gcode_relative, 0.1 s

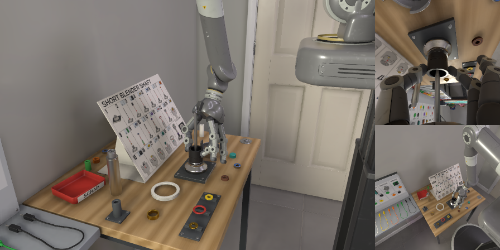R 452 24 868, 17 47 -87, -93 37 2, 42, tips 0 -34 175, 30 95 176, 0 32 177, -30 94 176. Base. Camera 155 885 1326, 33 -87 -38, -94 -35 -1

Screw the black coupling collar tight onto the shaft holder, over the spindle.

G91 G1 X-0.8 Y0.4 Z0.3 A0.0 B0.1 C-8.2 S27.4
